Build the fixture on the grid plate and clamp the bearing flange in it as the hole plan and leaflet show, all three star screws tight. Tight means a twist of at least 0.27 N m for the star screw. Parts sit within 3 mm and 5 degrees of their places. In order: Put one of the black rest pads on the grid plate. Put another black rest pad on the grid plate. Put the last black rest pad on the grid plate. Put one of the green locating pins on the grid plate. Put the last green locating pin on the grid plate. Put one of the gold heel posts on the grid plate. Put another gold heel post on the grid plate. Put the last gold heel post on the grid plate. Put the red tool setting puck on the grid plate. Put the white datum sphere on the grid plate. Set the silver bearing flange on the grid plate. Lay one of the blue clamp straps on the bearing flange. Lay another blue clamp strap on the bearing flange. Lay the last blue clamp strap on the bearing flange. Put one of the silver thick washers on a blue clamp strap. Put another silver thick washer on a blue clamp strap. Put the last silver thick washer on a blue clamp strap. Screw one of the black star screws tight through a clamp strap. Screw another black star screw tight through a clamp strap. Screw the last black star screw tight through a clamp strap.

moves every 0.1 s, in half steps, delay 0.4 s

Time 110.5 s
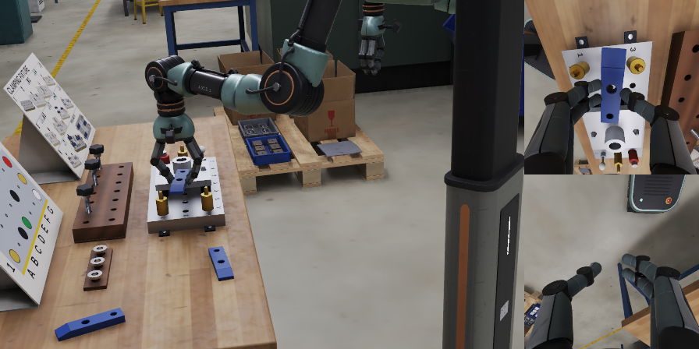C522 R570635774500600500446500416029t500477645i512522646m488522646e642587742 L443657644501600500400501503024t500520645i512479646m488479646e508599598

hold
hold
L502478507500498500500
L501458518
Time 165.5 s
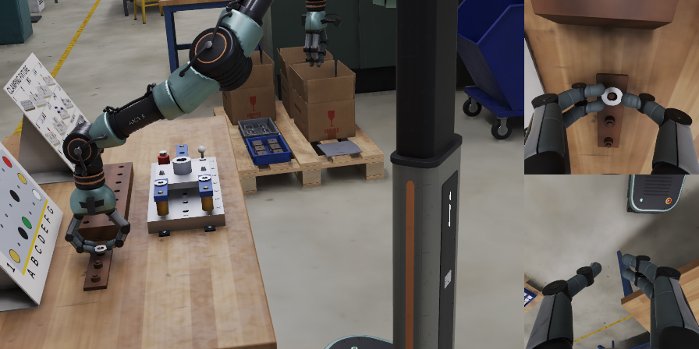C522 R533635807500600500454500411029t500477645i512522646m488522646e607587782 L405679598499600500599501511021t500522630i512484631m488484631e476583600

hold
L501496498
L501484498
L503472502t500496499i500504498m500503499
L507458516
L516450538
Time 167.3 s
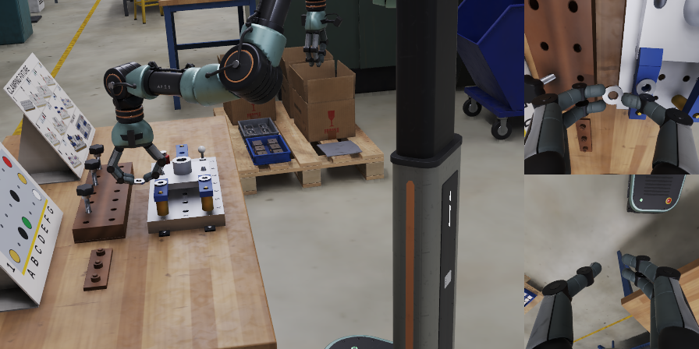C522 R533635807500600500454500411029t500477645i512522646m488522646e607587782 L422659648499600500599501511019t500521630i512484631m488486630e491595607

L541498612
L540502607
L534508589
L526514570
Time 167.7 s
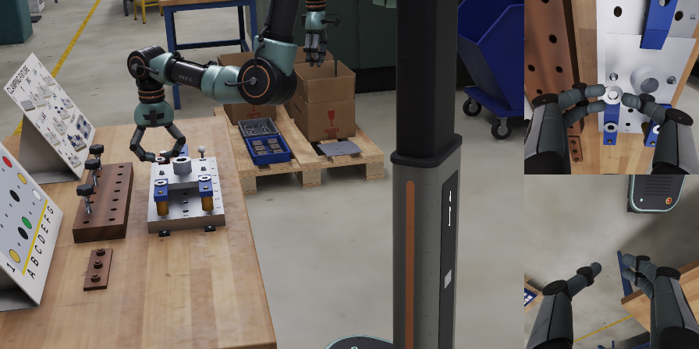C522 R533635807500600500454500411029t500477645i512522646m488522646e607587782 L431656673499600500599501511019t500521630i512484631m488486630e498603630

L517518547
L510520526
L505514509
hold
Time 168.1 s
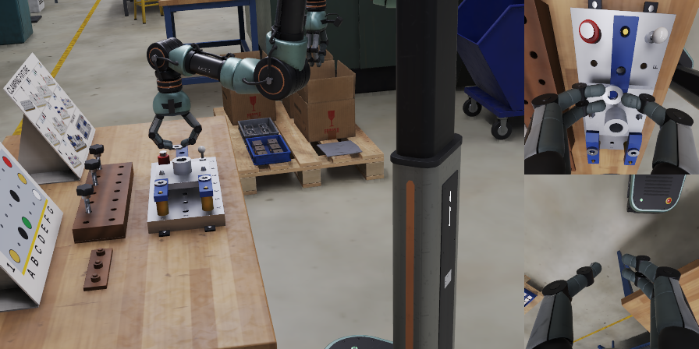C522 R533635807500600499454499411029t500477645i512522646m488522646e608587782 L438658693499600500599501511019t500521630i512484631m488485630e506604650

hold
hold
hold
hold
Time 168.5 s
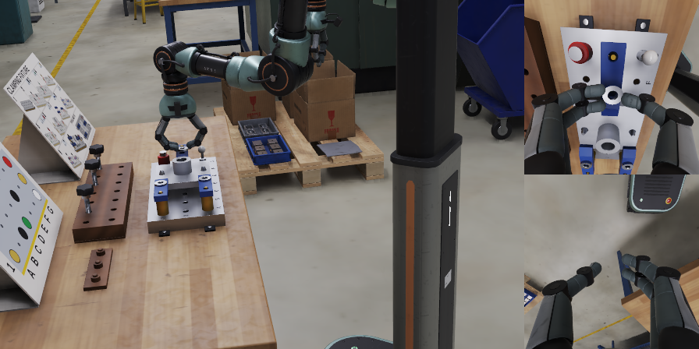C522 R533635807500600500454500411029t500477645i512522646m488522646e608587782 L439661697499600500599501511019t500521630i512484631m488485630e507603654

hold
L501500496
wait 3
L498500496m500501500
L498502496
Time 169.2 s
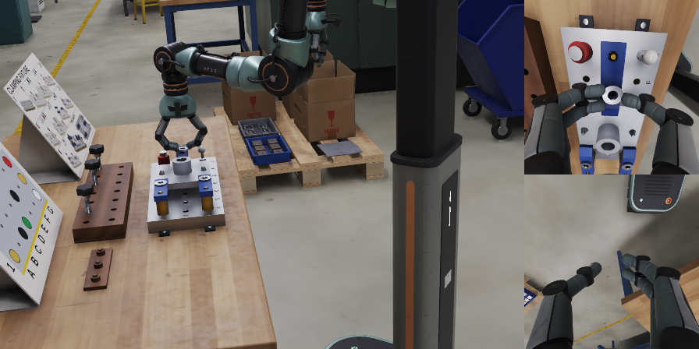C522 R533635807500600499454500411029t500477645i512522646m488522646e608587782 L439661697499600500599501511019t500521630i512484631m488485630e507603653

L498508496
L500512497
L501508498
hold
hold
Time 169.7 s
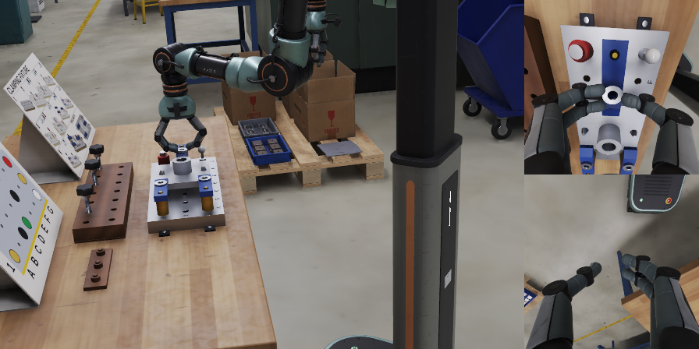C522 R533635807500600499454500411029t500477645i512522646m488522646e608587782 L439662696499600500599501511019t500521630i512484631m488485631e506603653

hold
Lt500498500i500503499
Lt500499500i500501500m500501500
Lt500502500i500498500m500498500
Lt500503500i500497500m500497500
Lt500505500i500495500m500495500
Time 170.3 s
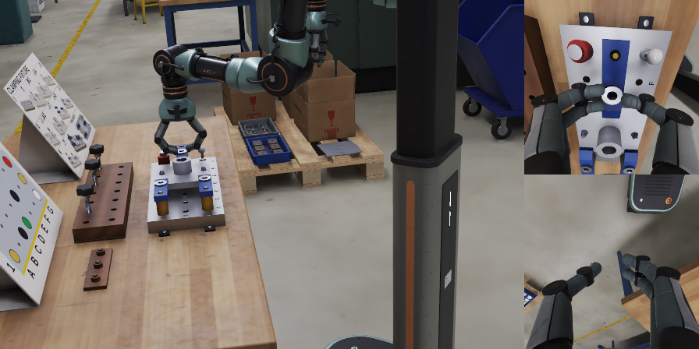C522 R533635807500600500454500411029t500477645i512522646m488522646e607587782 L439663696499600500599501511019t500521629i512484631m488485631e506603653

L500494497t500508500i500490500m500490500
L494478495t500505501i500488500m500491500
L480462489i500492500
L449458480i500497500
L420464472i500501500
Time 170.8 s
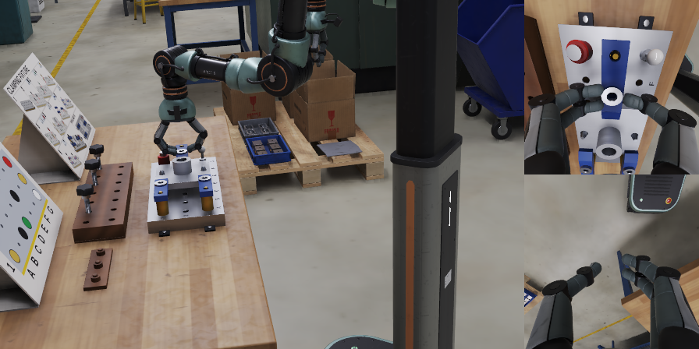C522 R533635807500600499454499411029t500477645i512522646m488522646e607587782 L439663696499600500599501511029t500525629i512479631m488480631e506603653

L408480467
L408494467
L430502475
L453502482
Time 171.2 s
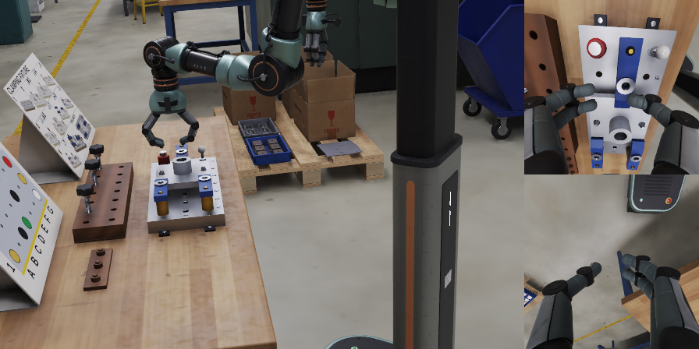C522 R533635807500600499454499411029t500477645i512522646m488522646e608587782 L429656693499600500599501511039t500528630i512472631m488473631e497602650

L478500490
hold
hold
hold
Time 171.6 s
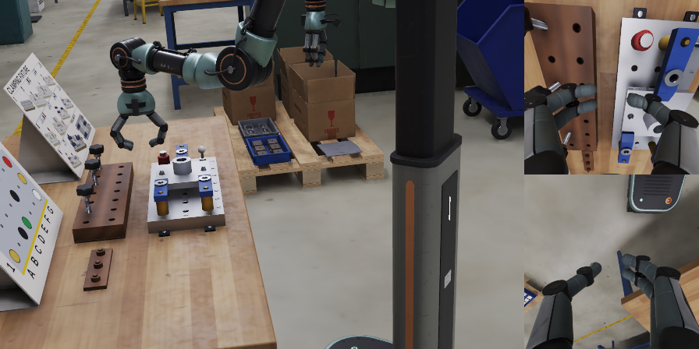C522 R532635807500600500454500411029t500477645i512522646m488522646e608587782 L413656688500600500599500511038t500528630i512473631m488473631e483598648

hold
hold
Lt500502502i500498502m500498502
Lt500509509i500488510m500488510
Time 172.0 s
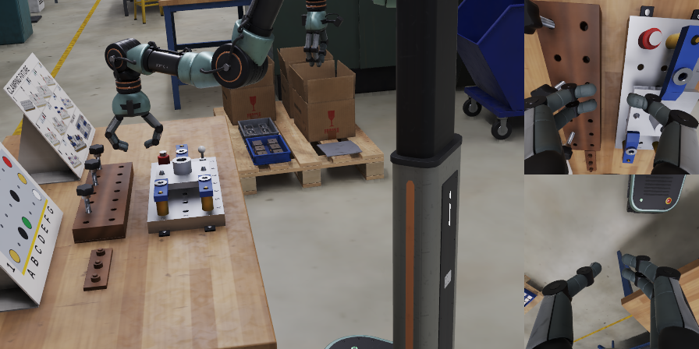C522 R533635807500600500454500411029t500477645i512522646m488522646e608587782 L413655688499600500599501511038t500528630i512473631m488473631e482597648

Lt500524516i500471516m500471516
Lt500538514i500464514m500464514
Lt500536507i500469507m500469507
Li500483501
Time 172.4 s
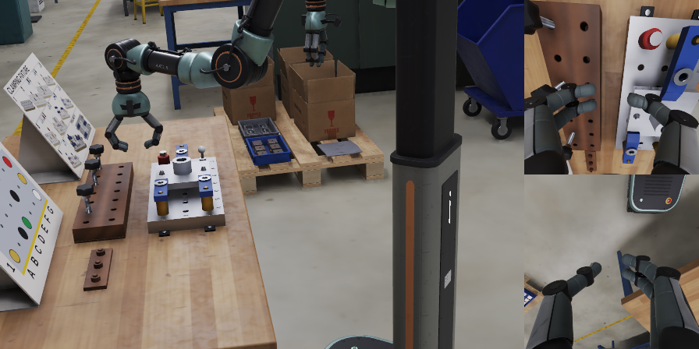C522 R533635807500600500454500411029t500477645i512522646m488522646e608587782 L412656688499600500599501511044t500531633i512470634m488470634e482597648

Lt500511499i500490499m500489499
Lt500504499i500495499
hold
L494496495t500491499i500508499m500509499
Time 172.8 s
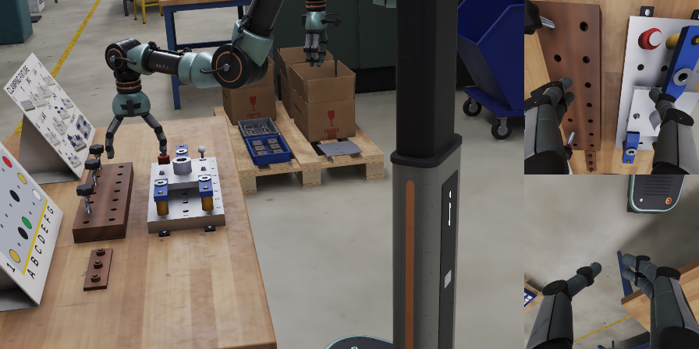C522 R533635807500600500454500411029t500477645i512522646m488522646e608587782 L413656688499600500599501511125t500573646i512430648m488431648e482597648

L481490492t500488500i500511500m500512500
L464484487t500489499i500510499m500511499
L454482481t500491499i500510499m500511499
L443482478t500493500i500511500m500511500
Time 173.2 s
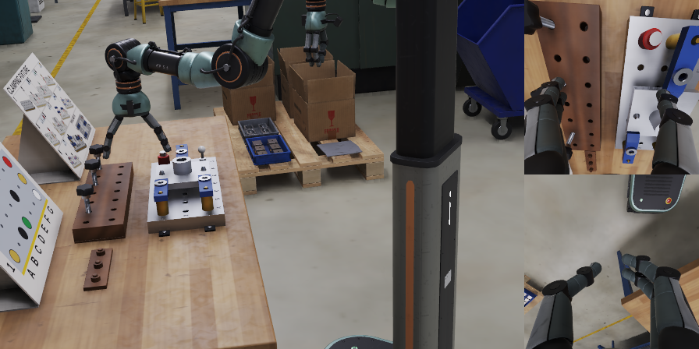C522 R533635807500600500454500411029t500477645i512522646m488522646e608587782 L412655688499600500599501511126t500573646i512428647m488428647e482597648

L435484476t500494500i500512500m500512500
L432490476t500494500i500512500m500513500
L435500476t500494500i500512500m500512500
L445512479t500493500i500512500m500512500
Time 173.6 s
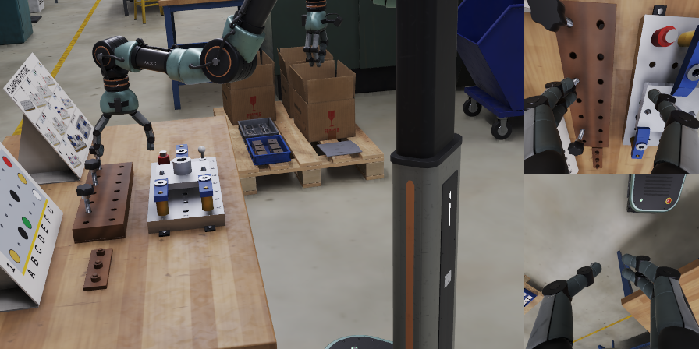C522 R533635807500600500454500411029t500477645i512522646m488522646e608587782 L403652685499600500599501511099t500559645i512443647m488444646e474593647

L464528487t500492500i500512500m500512500
L482534491t500491500i500510500m500505500
L495530496t500491500i500505500m500505500
L501518498t500491500i500503500m500503500
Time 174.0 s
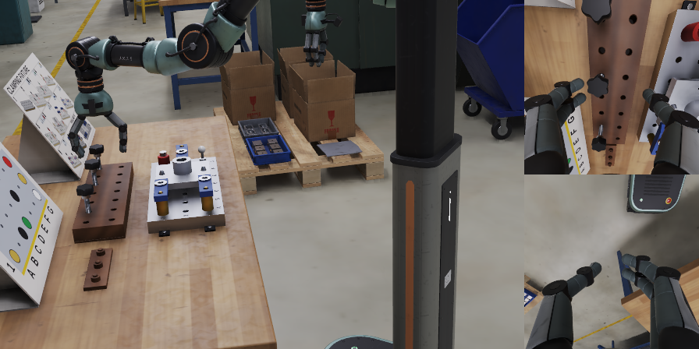C522 R533635807500600500454500411029t500477645i512522646m488522646e608587782 L389653680500600500599500511078t500552646i512457647m488458647e462584649

Lt500490500i500502500
Lt500495499i500506499m500505499
L502498497t500498500i500501500m500501500
Lt500495499i500504499m500504499
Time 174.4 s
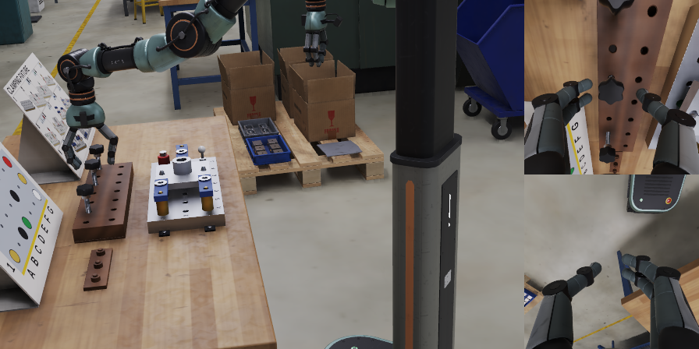C522 R533635807500600500454500411029t500477645i512522646m488522646e608587782 L386659679499600500599501511058t500541646i512466647m488466647e459580652

Lt500497500i500503500m500503500
L503498500t500489500i500511500m500511500
L504496501t500489501i500511501m500511501
Lt500489500i500509500m500510500
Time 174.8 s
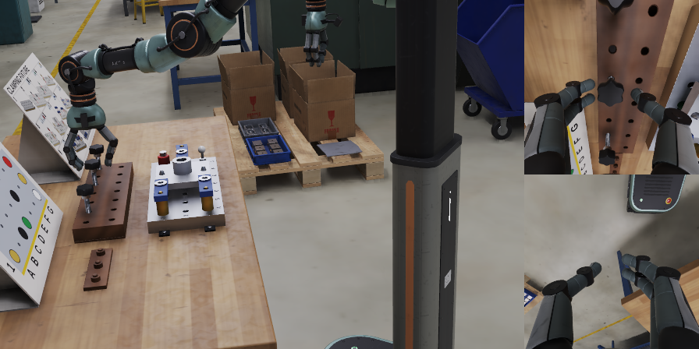C522 R533635807500600500454500411029t500477645i512522646m488522646e608587782 L387659679499600500599501511051t500536645i512469646m488468646e459581651

L504498498t500495500i500505500m500504500
Lt500497499i500502499m500501499
Lt500493497i500505498m500505498
Lt500489496i500508497m500508497
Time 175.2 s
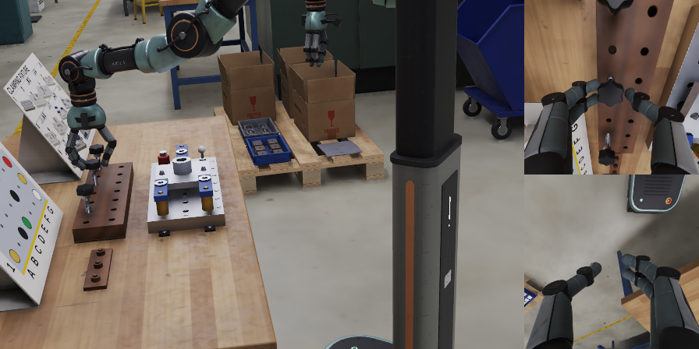C522 R533635807500600500454500411029t500477645i512522646m488522646e608587782 L387659679499600500599501511031t500526646i512478647m488477647e460581651

Li500509497
Lt500489497m500508498
L501486498
L501464498
L501438498
L502412497
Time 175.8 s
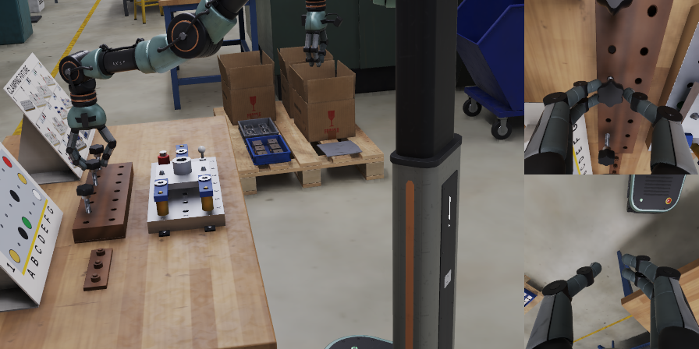C522 R533635807500600500454500411029t500477645i512522646m488522646e608587782 L387659679499600500599501511030t500525645i512478646m488478646e460581651

L505414497500484500500
L512440494501454498500
L515468491501434498500
L513484493500432500500
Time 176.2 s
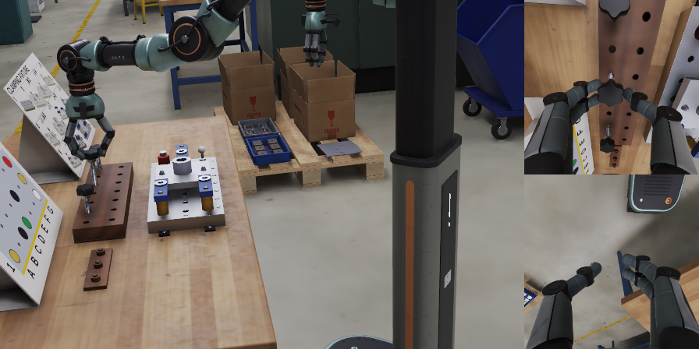C522 R533635807500600500454500411029t500477645i512522646m488522646e608587782 L387645679498600501599501512030t500525645i512478646m488478646e461583649

L511494493498444499500
L509496495500460500500
L507496495500476500500
L504498498500490500500
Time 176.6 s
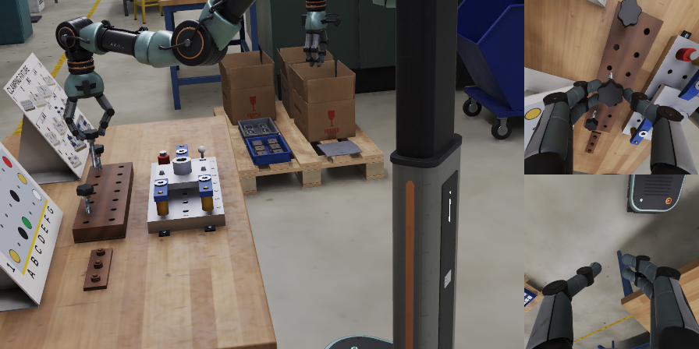C522 R533635807500600500454500411029t500477645i512522646m488522646e608587782 L389639678499600500585501553030t500525645i512478646m488478646e463585646

hold
hold
hold
hold
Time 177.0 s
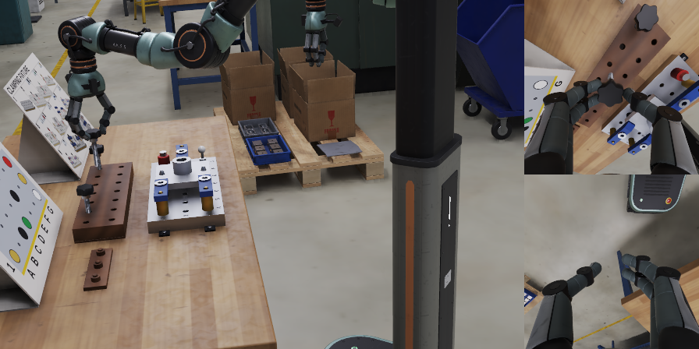C522 R533635807500600500454500411029t500477645i512522646m488522646e608587782 L390639678499600500575501566030t500525645i512478646m488478646e463585645

hold
L504496498
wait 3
L523494490500490500500
L546488481500478500500
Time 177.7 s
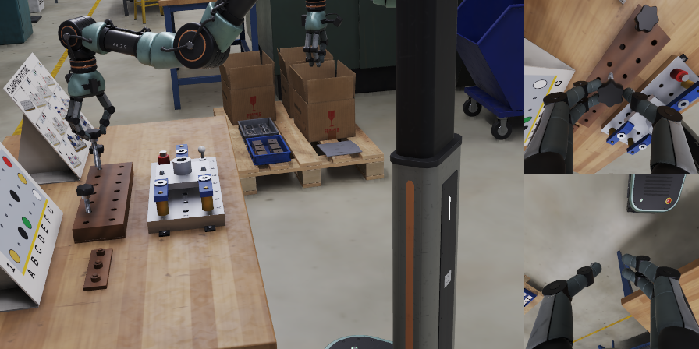C522 R533635807500600500454500411029t500477645i512522646m488522646e608587782 L390639678499600500576501565030t500525645i512478646m488478646e463586645

L572484468500466500500
L589482459500458500500
L603482452500452500500
L608482451501448498500
L611484451501446498500
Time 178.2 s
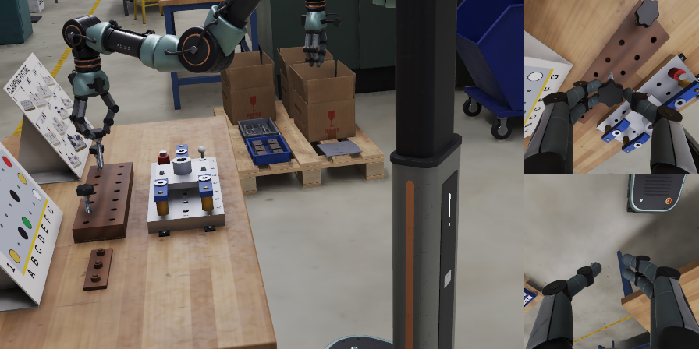C522 R533635807500600499454500411029t500477645i512522646m488522646e608587782 L396638676499600500569501573030t500525645i512478646m488478646e470591639

L610486449501446498500
L611488451500446497500
L608492451500448497500
L603496454500450497500
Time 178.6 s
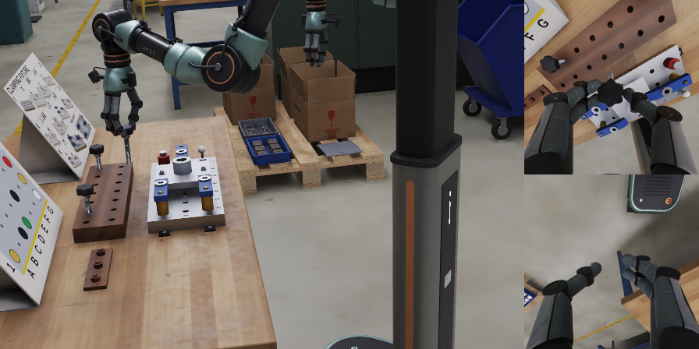C522 R533635807500600500454500411029t500477645i512522646m488522646e608587782 L417634666498600500539501592030t500525645i512478646m488478646e484596621

L593502457500454497500
L580510464500462497500
L561516472501470498500
L541520481501480498500
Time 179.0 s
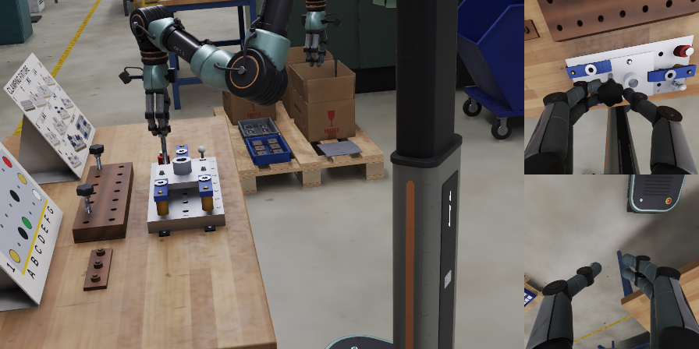C522 R533635807500600500454500411029t500477645i512522646m488522646e607587782 L442632655499600499498501600029t500525645i512478646m488478646e496592599

L522520489498488499500
L510512498
L506504499
hold
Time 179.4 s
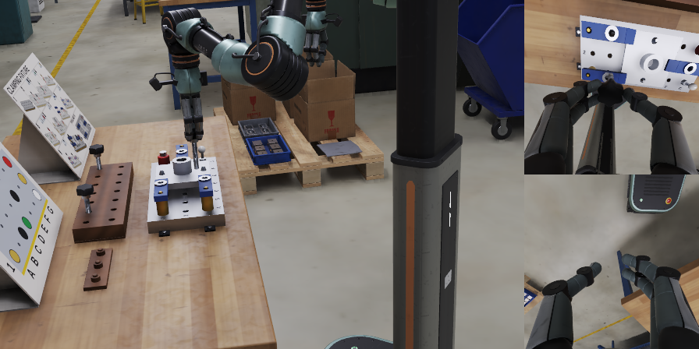C522 R533635807500600500454500411029t500477645i512522646m488522646e607587782 L455635649500600499477501597029t500525645i512478646m488478646e502584586

hold
L501502498
L503506500
L503508500
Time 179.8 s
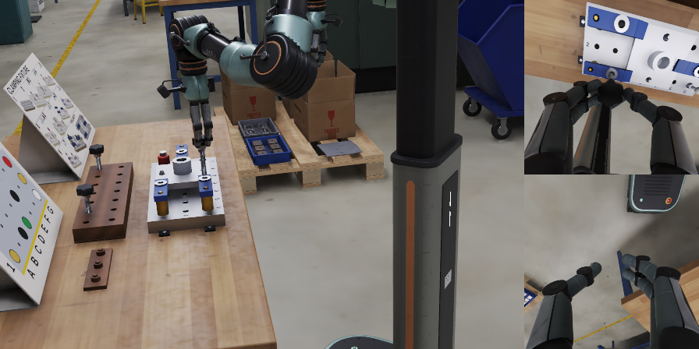C522 R533635807500600500454500411029t500477645i512522646m488522646e607587782 L457638649500600498474502596029t500525645i512478646m488478646e505586587

L503508500
L501508498
L501508498
L502508497
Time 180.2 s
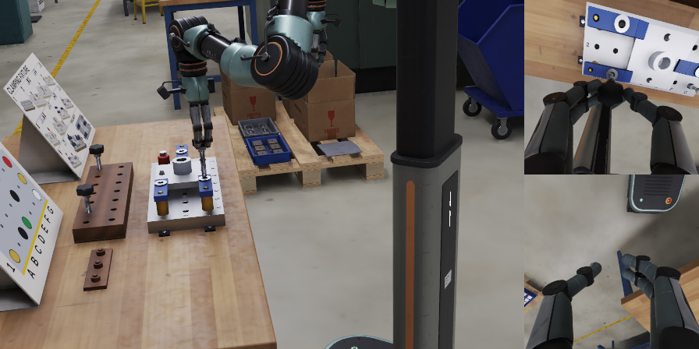C522 R533635807500600500454500411029t500477645i512522646m488522646e607587782 L457639649501600499474502596029t500525645i512478646m488478646e506587588

L504508498
L503504500
hold
hold
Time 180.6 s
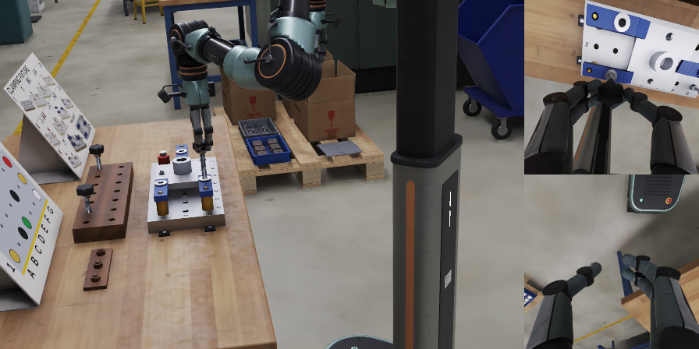C522 R533635807500600500454500411029t500477645i512522646m488522646e607587782 L457641649501600498474502596029t500525645i512478646m488478646e507588589

L501498498
L501502498
L501516498
L501532498
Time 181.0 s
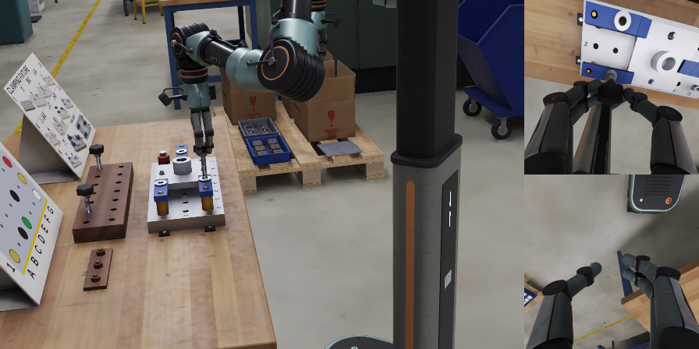C522 R533635807500600500454500411029t500477645i512522646m488522646e607587782 L457642649501600498474502596029t500525645i512478646m488478646e508588589

L504542498
L504544498
L503538500
L501526498
L501512498502504501500
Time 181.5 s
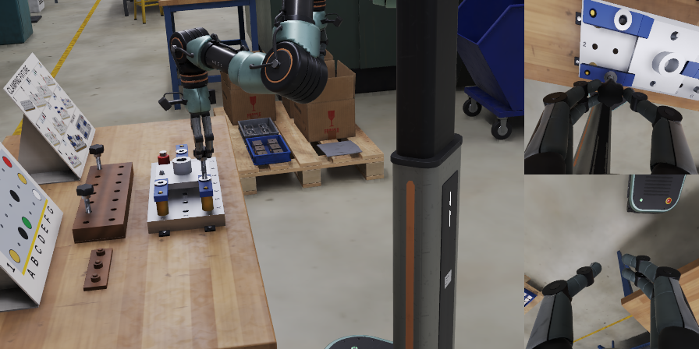C522 R533635807500600500454500411029t500477645i512522646m488522646e607587782 L457648649501600498474502596029t500525645i512478646m488478646e512591592

L501504498500508500500
L503500500500516500500
L503500500500530500500
L503500500500564500500
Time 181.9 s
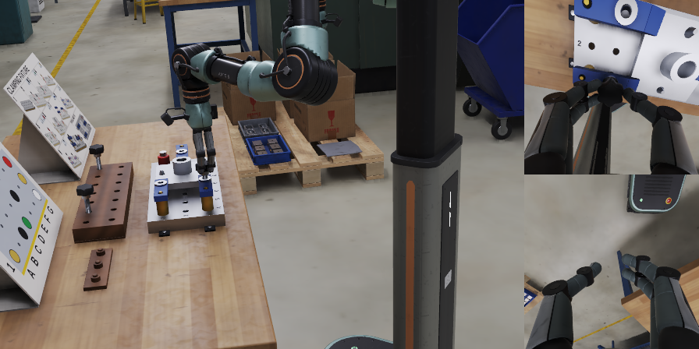C522 R533635807500600500454500411029t500477645i512522646m488522646e607587782 L457654649500600499475501597029t500524645i512478646m488478646e515593595

L503500500500596500500
L503500500500614500500
L504500498500618500500
L504500498500620500500
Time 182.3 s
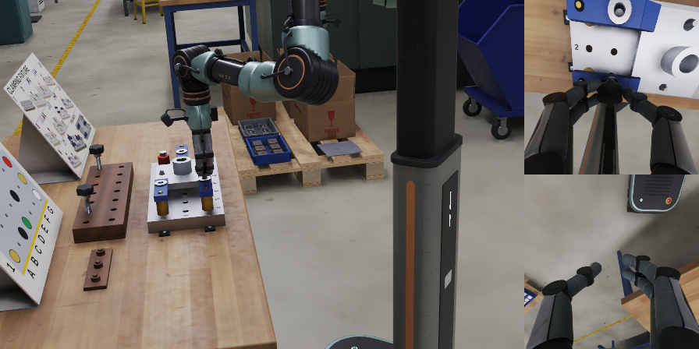C522 R533635807500600500454500411029t500477645i512522646m488522646e607587781 L457654649500600499491501600029t500524645i512478646m488478646e515593596

L504502498500616500500
L503500500500584500500
L503500500500540500500
hold
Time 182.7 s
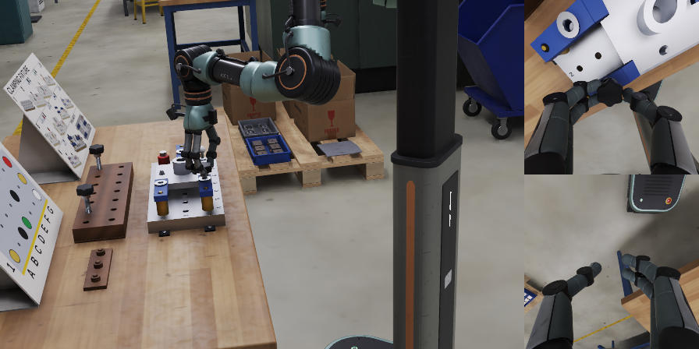C522 R533635807500600500454500411029t500477645i512522646m488522646e607587781 L457654649499600499565502576029t500524645i512478646m488478646e516593595

hold
Lt500491498
Lt500496499i500504499m500504499
Lt500501500i500499500m500499500
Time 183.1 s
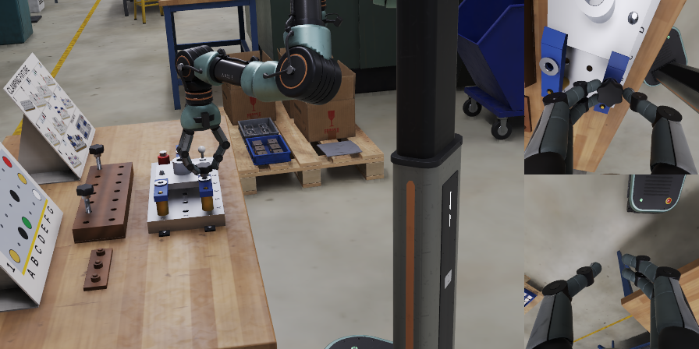C522 R533635807500600500454500411029t500477645i512522646m488522646e607587782 L458654649498600499593502536029t500524645i512478646m488478646e516592594

L500500500t500502500i500498500m500498500
L493498497501498498500t500503500i500497500m500497500
L486496492t500504500i500496500m500496500
L488496483503500500500t500506500i500493500m500494500
L494498475t500504500
L492498465500500500500
L480498464m500498500
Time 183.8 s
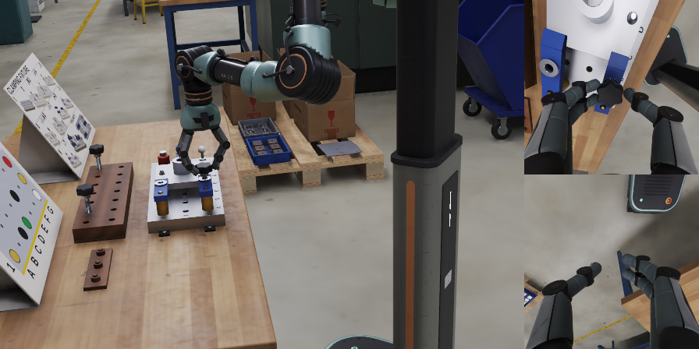C522 R533635807500600500454500411029t500477645i512522646m488522646e607587782 L456654648499600500593501537038t500530646i512475647m488474647e514592593

L465498470
L454500481t500496499
L447500509t500493499
L450498537t500491499
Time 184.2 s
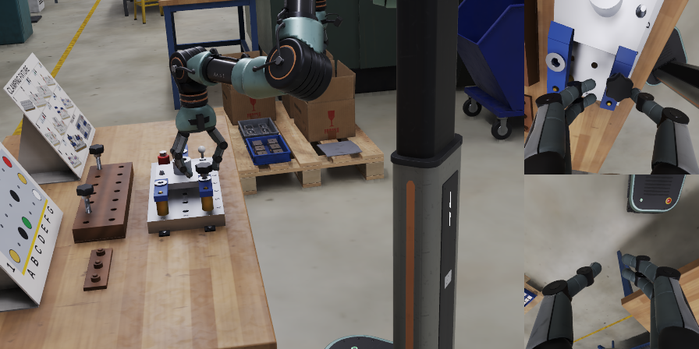C522 R533635807500600500454500411029t500477645i512522646m488522646e607587782 L454654642500600500593500536051t500537646i512469647m488470647e509585585

L474498564t500493499
L510500564
L541498545t500504501
L557498518t500507502
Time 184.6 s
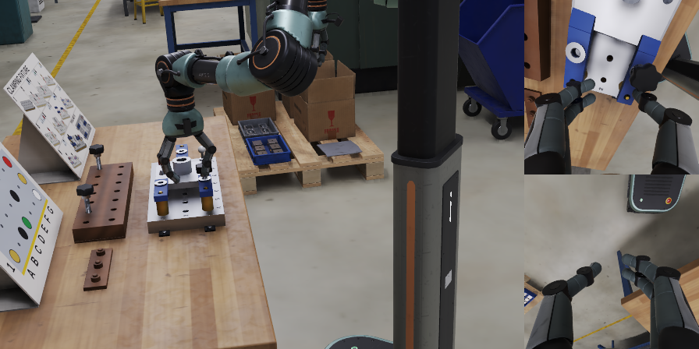C522 R533634805500600500454500411029t500477645i512522646m488522646e607587781 L445654641500600500594500535043t500529644i512469647m488469647e503586588

L557500487t500509502
L547502463t500509502
L521502448t500505501
L496502448t500501500
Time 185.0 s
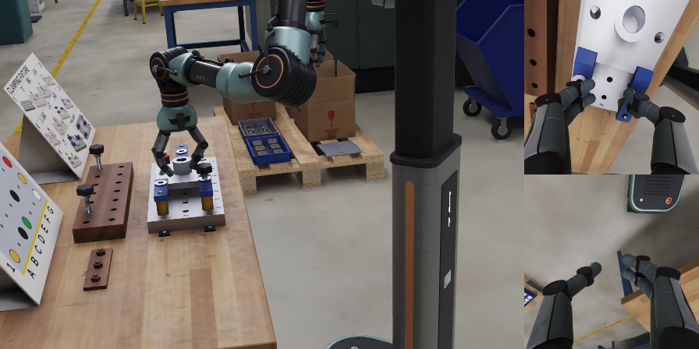C522 R532635807500600499454499411029t500477645i512522646m488522646e607587782 L447654651499600501593500536040t500526644i512469647m488469647e509594597

L471500459t500498500
L456500475t500497499
L449500503t500494499
L452498531t500493499
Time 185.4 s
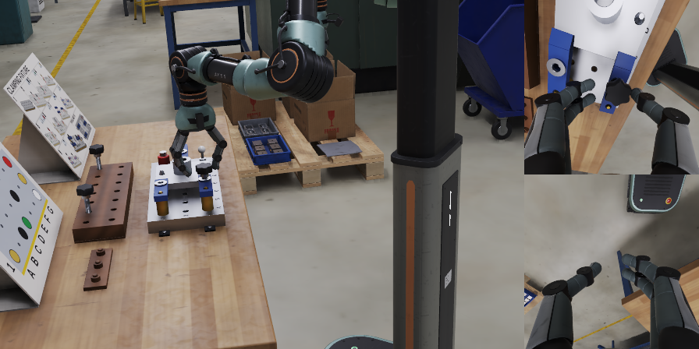C522 R533635806500600500454500411029t500477645i512522646m488522646e607587782 L454654643499600500593501536051t500537646i512469647m488469647e510586587

L471496559t500494499
L503498567
L536500552t500504501
L555500524t500506502
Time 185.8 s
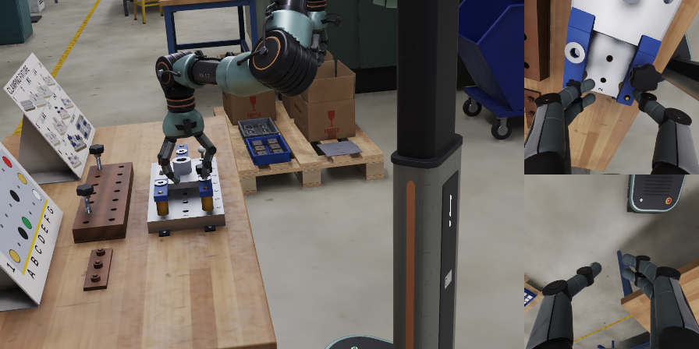C522 R533635806500600500454500411029t500477645i512522646m488522646e607587781 L445654640500600500594500535044t500530645i512469647m488469647e503586587

L560500492t500507502
L551500469t500508502
L527502450
L501502447t500501500
